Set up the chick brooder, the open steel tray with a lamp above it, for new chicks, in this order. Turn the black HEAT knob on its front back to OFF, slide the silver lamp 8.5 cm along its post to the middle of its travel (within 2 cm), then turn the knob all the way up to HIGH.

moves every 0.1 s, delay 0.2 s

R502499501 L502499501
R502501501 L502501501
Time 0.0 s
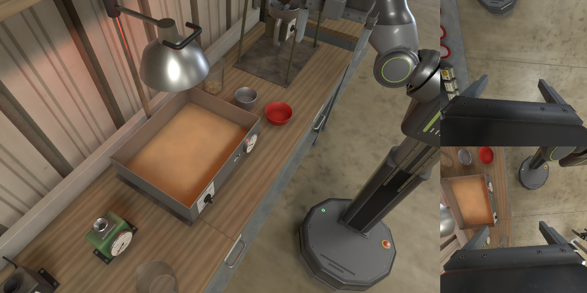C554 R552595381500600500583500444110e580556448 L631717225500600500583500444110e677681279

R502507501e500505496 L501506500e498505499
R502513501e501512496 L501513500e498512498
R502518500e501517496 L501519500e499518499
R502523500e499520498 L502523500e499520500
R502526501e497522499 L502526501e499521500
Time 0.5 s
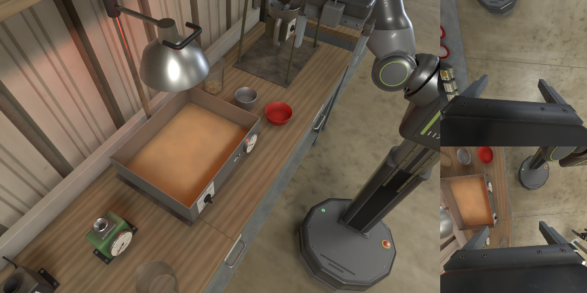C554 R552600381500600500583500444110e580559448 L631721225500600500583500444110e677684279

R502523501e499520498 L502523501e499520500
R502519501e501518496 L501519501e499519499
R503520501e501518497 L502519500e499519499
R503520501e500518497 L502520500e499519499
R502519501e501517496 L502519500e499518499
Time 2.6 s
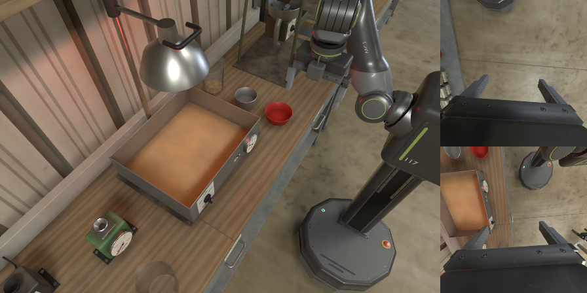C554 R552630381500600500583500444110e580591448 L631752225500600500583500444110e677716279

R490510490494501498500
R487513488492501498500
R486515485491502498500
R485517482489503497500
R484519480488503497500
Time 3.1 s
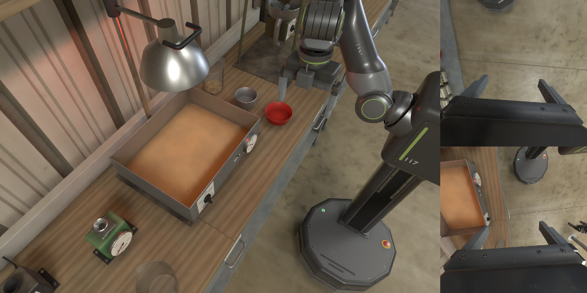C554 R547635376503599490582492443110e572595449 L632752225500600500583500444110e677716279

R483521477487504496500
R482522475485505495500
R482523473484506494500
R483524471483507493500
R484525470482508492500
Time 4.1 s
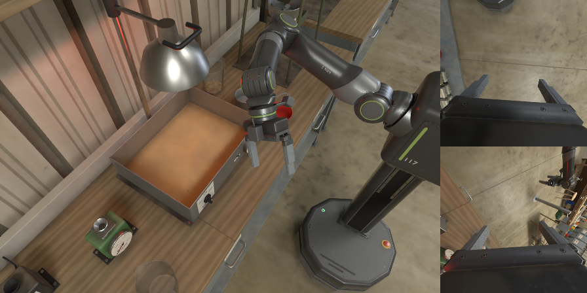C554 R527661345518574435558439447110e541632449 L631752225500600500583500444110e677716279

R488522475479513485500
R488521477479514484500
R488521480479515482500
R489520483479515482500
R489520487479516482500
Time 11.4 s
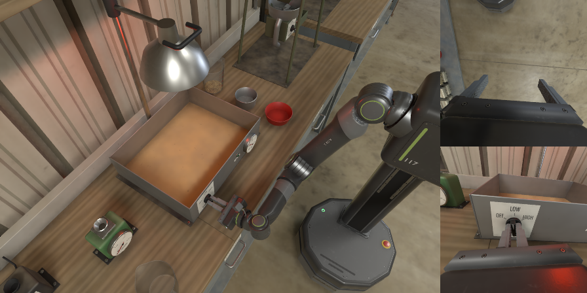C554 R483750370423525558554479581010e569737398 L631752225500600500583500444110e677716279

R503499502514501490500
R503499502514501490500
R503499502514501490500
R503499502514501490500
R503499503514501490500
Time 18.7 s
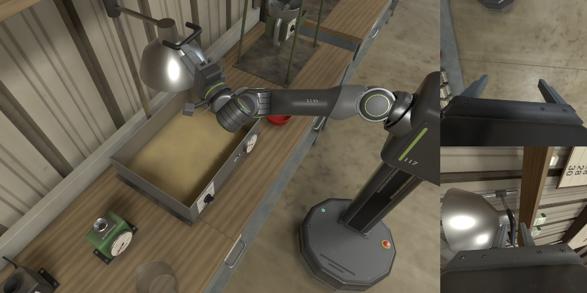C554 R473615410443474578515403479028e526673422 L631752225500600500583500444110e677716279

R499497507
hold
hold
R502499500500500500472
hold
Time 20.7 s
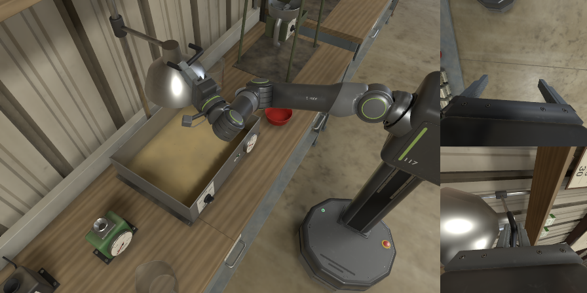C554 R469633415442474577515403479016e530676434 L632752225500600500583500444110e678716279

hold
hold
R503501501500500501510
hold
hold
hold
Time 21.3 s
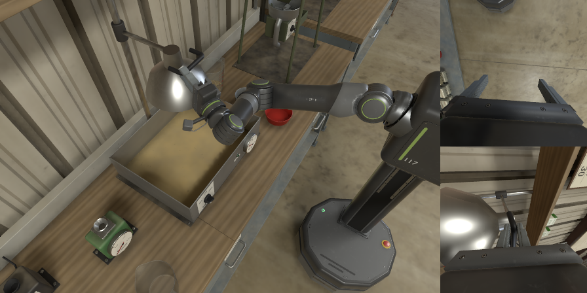C554 R469636415442474577514403479016e530678434 L631752225500600500583500444110e677716279

hold
hold
R505500496
R511502488
R514502477501498502500
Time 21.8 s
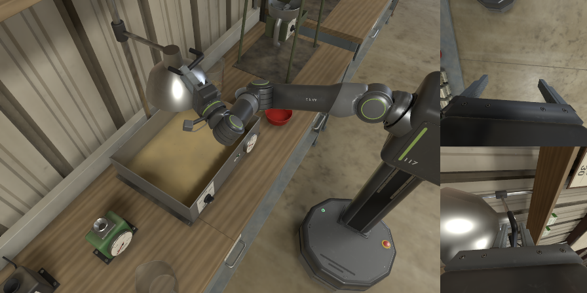C554 R470636415442474578515403479026e530678434 L631752225500600500583500444110e678716279

R514501467502494505500
R513501460502490508500
R514503456502487510500
R515510456499487510500
R515519458495489509500
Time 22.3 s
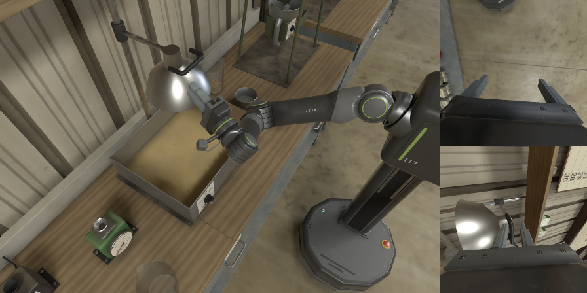C554 R476638398436467570526406479026e531691422 L632752225500600500583500444110e678716279

R513529463492492507508
R510539470489496503500
R508545476488499499500
R507547480488500498500
R507549482488501497500
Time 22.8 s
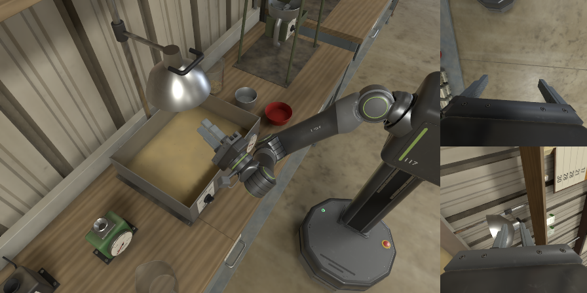C554 R483654377430470565538407498026e540711401 L632752225500600500583500444110e677716279

R508549483488502496500
R510549483489503496500
R510549483490503496500
R510549484491503497500
R510549486492503497500
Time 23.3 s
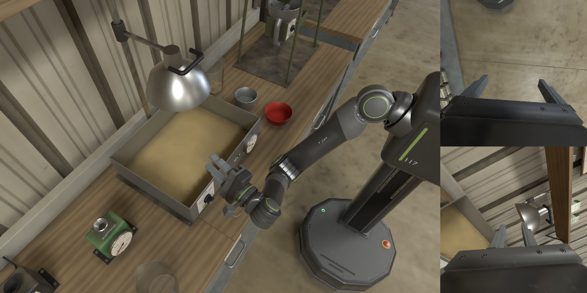C554 R487682367431490572532407517034e552722387 L632752225500600500583500444110e677716279

R510549488493502497500
R509550489493502498500
R506551492494501499500
R503551495495500500500
R501550499495499500500
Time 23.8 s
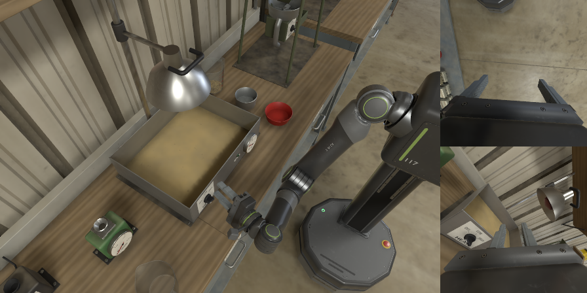C554 R492710359434503575528408529034e563729379 L632752225500600500583500444110e677716279

R499551503495499500500
R496550508495499501500
R494547512494498501500
R492539517495498500500
R488527520497499500500
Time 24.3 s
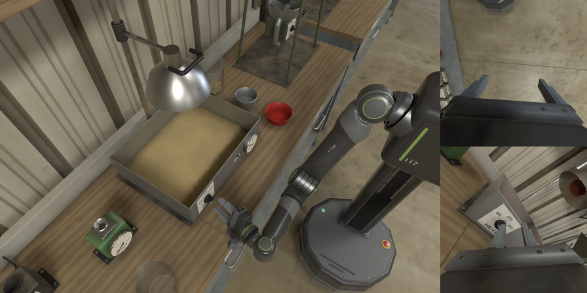C554 R491739360433509574529412537034e569733380 L632752225500600500583500444110e677716279

R486516520498500500500
R487507517
R492502512
hold
R501498501
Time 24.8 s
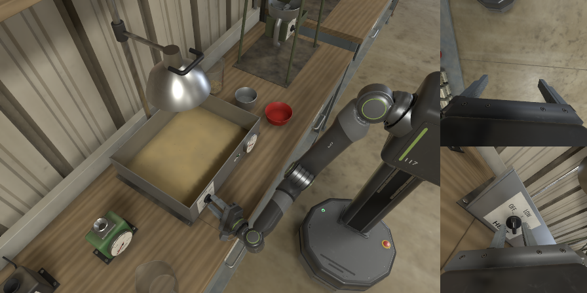C554 R483750370432512573528413541034e567734387 L632752225500600500583500444110e677716279

hold
hold
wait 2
R501498500
hold
R501498501
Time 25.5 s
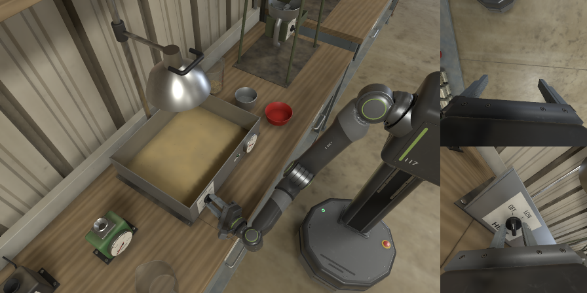C554 R483750370432513572528413541034e566734388 L632752225500600500583500444110e677716279

hold
R501499501
R501499501500500500466
hold
hold
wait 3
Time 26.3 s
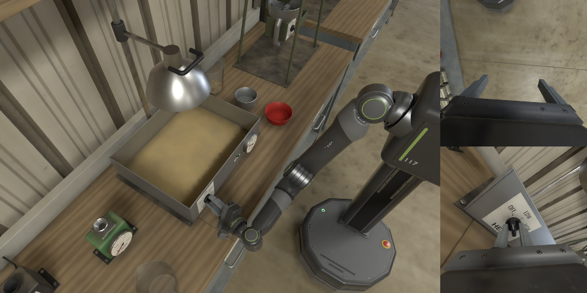C554 R482750370432513572528413541016e566734388 L632752225500600500583500444110e677716279

R502499500500500501500
R502499500497500502500
R502499500494500504500
R502499500491500507500
R502499500488500508500
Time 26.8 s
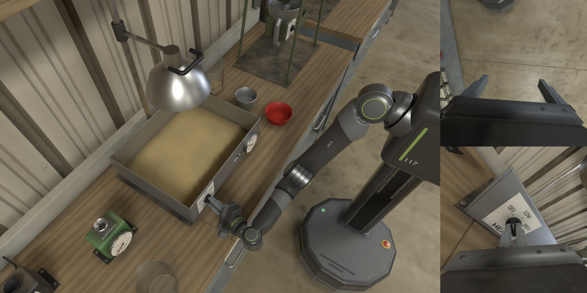C554 R482750370432514572530415544010e566734388 L631752225500600500583500444110e677716279

R502499500486499510500
R502499500486500510500
R502499500486500510500
R502499500485499511500
R502499500485499511500
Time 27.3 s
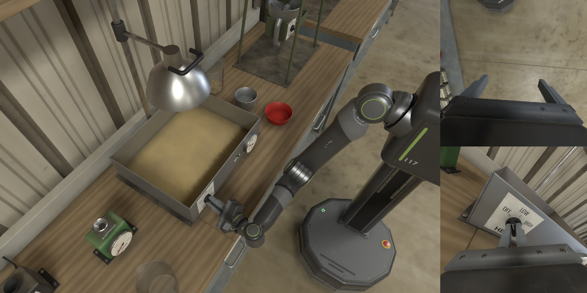C554 R482750370429519568542434563010e567735391 L632752225500600500583500444110e677716279

R502499500485500511500
R502499500486500510500
R502499500486500510500
R502499500485500511500
R502499500485499511500
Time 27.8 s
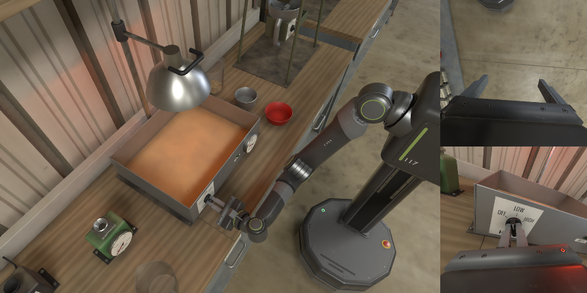C554 R482750370425524562552464577010e568736395 L632752225500600500583500444110e677716279

R502499500486499510500
R502499500486500510500
R502499500485500511500
R502499500485500511500
R502499500486500510500
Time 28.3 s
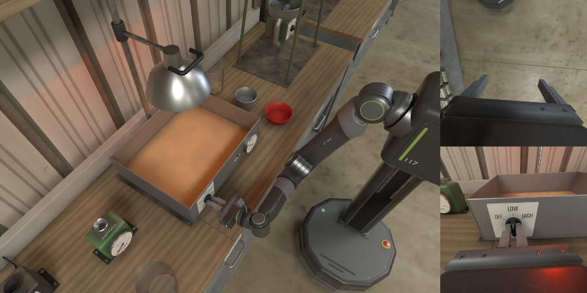C554 R482750370420526554556498583010e569738400 L632752225500600500583500444110e677716279

R502499500486499510500
R502499500485499511500
R502499500485500511500
R502499500486500510500
R502499500486500510500
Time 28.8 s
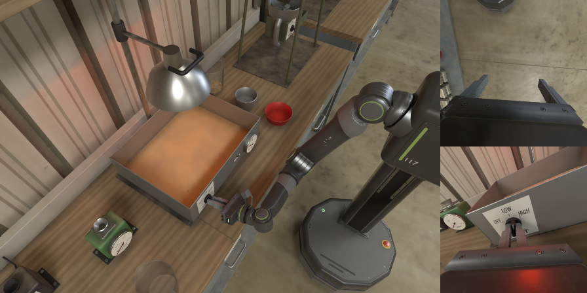C554 R482750370415525547553530579010e571739405 L631752225500600500583500444110e677716279

R502499500485500511500
R502499500485500511500
R502499500486499510500
R502499500486499510500
R502499500486500510500
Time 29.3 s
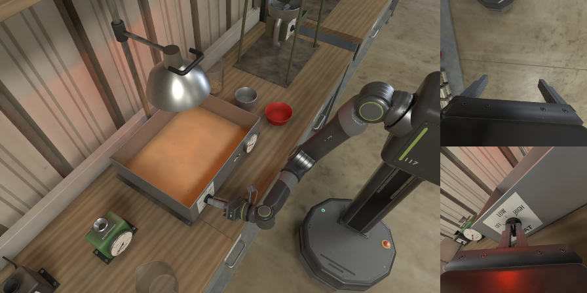C554 R482750370411520540543563564010e574740408 L632752225500600500583500444110e677716279

R502499500486500510500
R502499500488500509500
R502499500490500507500
R502499500492500506500
R502499500494500504524
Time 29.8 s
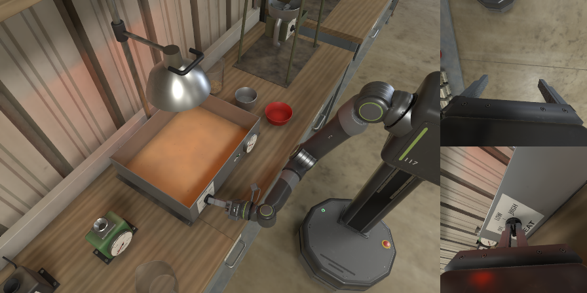C554 R482750370408515536531583547010e576741411 L632752225500600500583500444110e677716279

R502499500497500502500
hold
hold
hold
hold
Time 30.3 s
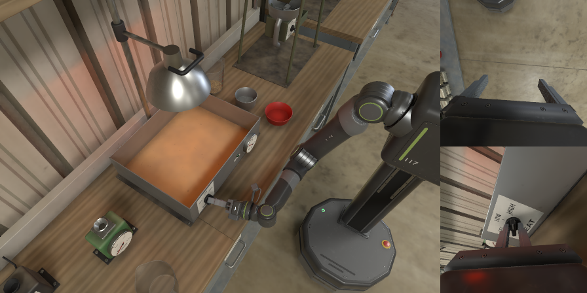C554 R483750370407513535527588539026e576741411 L632752225500600500583500444110e677716279

R502498500
R510497497
R519495493501500500536
R527491490
R531487488501500500500
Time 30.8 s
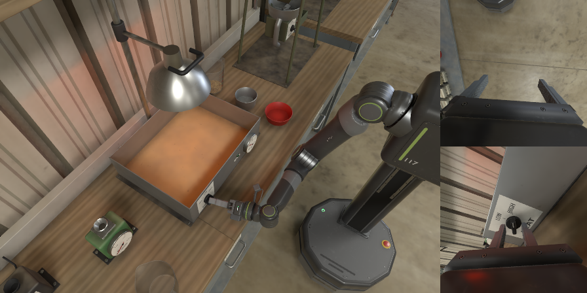C554 R484750370407512535526588539034e578742411 L631752225500600500583500444110e677716279

R531485488502500499500
R527485490
R521487493
R515490495
R508494497
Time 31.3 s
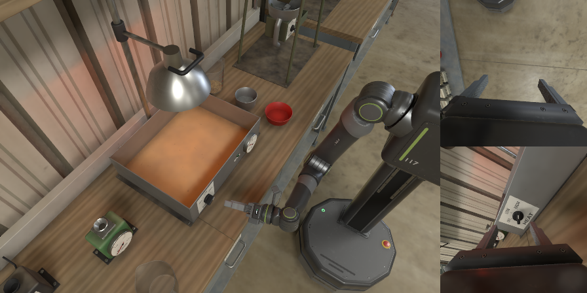C554 R501743364407513535527587541070e590746407 L632752225500600500583500444110e677716279

R502497499500500500500
hold
hold
hold
R501499501
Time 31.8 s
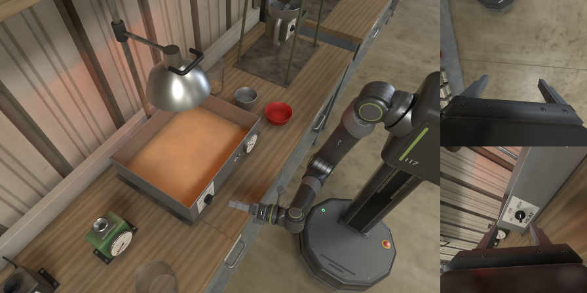C554 R504741362407513535528587541070e593747405 L632752225500600500583500444110e677716279

hold
hold
hold
hold
hold
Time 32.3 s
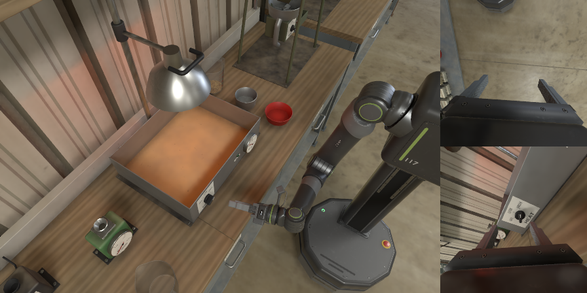C554 R503741362407513535528587541070e593747405 L632752225500600500583500444110e677716279

hold
hold
hold
hold
hold
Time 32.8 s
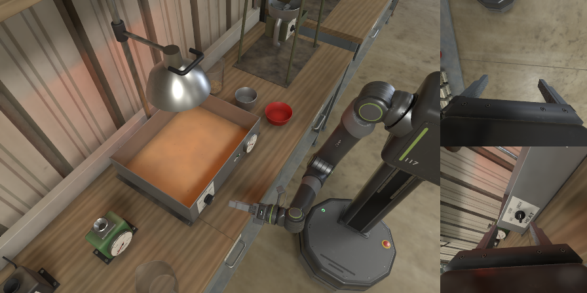C554 R503741362407513535528587541070e593747405 L632752225500600500583500444110e677716279

hold
hold
hold
hold
hold
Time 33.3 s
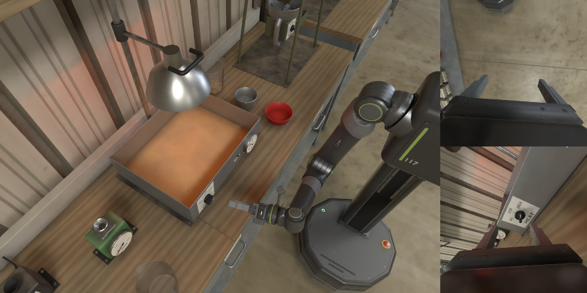C554 R503741362407513535528587541070e593747405 L632752225500600500583500444110e677716279

done
